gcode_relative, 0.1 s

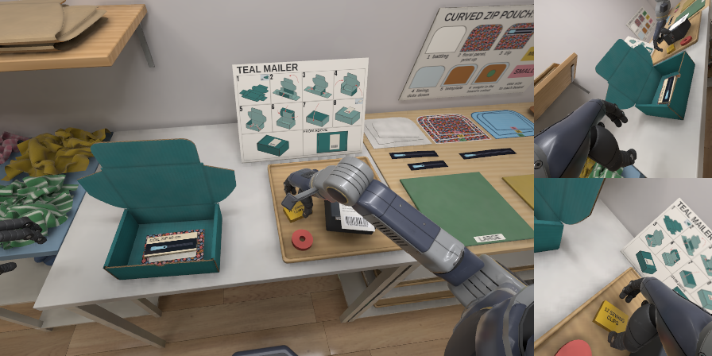R 483 -138 873, 2 -1 -100, 95 31 2, 61, tips 15 9 124, 24 84 125, 6 85 125, -10 40 66, -21 39 60. L 363 420 976, 37 -9 -93, -68 65 -33, 48, tips 15 -15 124, 24 -78 126, 7 -78 125, -10 -41 66, -21 -39 59. Base. Head -7 49. Camera 110 -9 1411, 65 -8 -75, -12 -99 0

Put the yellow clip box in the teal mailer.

T1 G91 G1 X-0.9 Y0.2 Z-8.5 A0.0 B0.0 C0.0 S60.1
T2 G91 G1 X0.0 Y0.0 Z0.0 A0.0 B0.0 C0.0 S48.4
